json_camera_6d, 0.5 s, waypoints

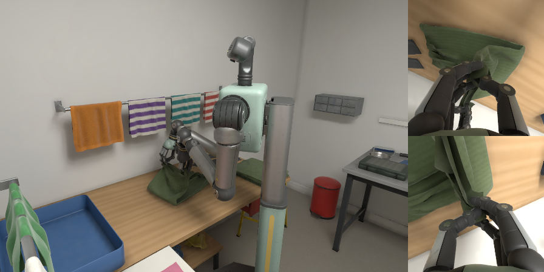R -235 158 1507, -33 94 12, -77 -19 -61, 0, tips 0 1 140, 23 -2 142, 0 16 149, -23 -4 142. L -109 192 1398, -3 82 57, -51 47 -71, 0, tips 0 3 140, 23 3 141, 0 -14 146, -23 -5 144. Base. Camera 1550, 1 -95 -30
{"right": {"position": [-0.235, 0.158, 1.507], "rotation": [0.544, 0.291, -0.787, -0.772, -0.193, -0.605], "gripper": 0.000, "thumb": [0.000, 0.001, 0.140], "index": [0.023, -0.002, 0.142], "middle": [0.000, 0.016, 0.149], "ring": [-0.023, -0.004, 0.142]}, "left": {"position": [-0.109, 0.192, 1.398], "rotation": [0.857, 0.309, -0.412, -0.514, 0.474, -0.715], "gripper": 0.000, "thumb": [0.000, 0.003, 0.140], "index": [0.023, 0.003, 0.141], "middle": [0.000, -0.014, 0.146], "ring": [-0.023, -0.005, 0.144]}, "base": [0.000, 0.000, 0.000]}

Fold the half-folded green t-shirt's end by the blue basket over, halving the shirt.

{"right": {"position": [-0.233, 0.158, 1.511], "rotation": [0.544, 0.289, -0.788, -0.775, -0.186, -0.604], "gripper": 0.000, "thumb": [0.000, 0.017, 0.130], "index": [0.023, -0.006, 0.140], "middle": [0.000, -0.008, 0.139], "ring": [-0.023, -0.006, 0.140]}, "left": {"position": [-0.105, 0.192, 1.401], "rotation": [0.859, 0.299, -0.416, -0.512, 0.477, -0.714], "gripper": 0.000, "thumb": [0.000, -0.014, 0.130], "index": [0.023, 0.003, 0.140], "middle": [0.000, 0.004, 0.139], "ring": [-0.023, 0.003, 0.140]}, "base": [0.000, 0.000, 0.000]}
